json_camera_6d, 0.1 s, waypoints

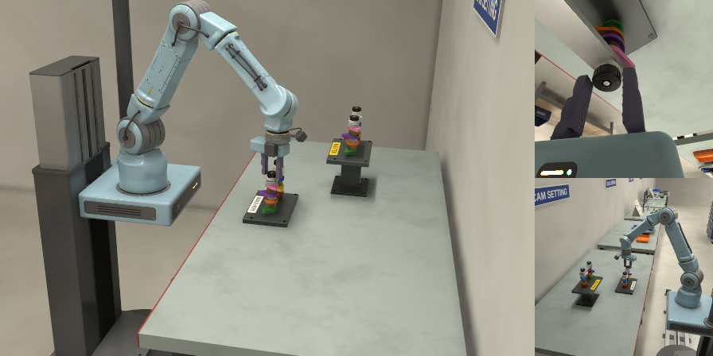R 27 -15 1775, -1 93 37, 84 21 -50, 34. Base. Camera 783, 2 -93 -37
{"arm": {"position": [0.027, -0.015, 1.775], "rotation": [0.545, -0.301, 0.783, 0.838, 0.211, -0.503], "gripper": 0.034}, "base": [0.000, 0.000, 0.000]}

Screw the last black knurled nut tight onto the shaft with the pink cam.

{"arm": {"position": [0.028, -0.015, 1.779], "rotation": [0.295, -0.344, 0.891, 0.955, 0.121, -0.269], "gripper": 0.034}, "base": [0.000, 0.000, 0.000]}
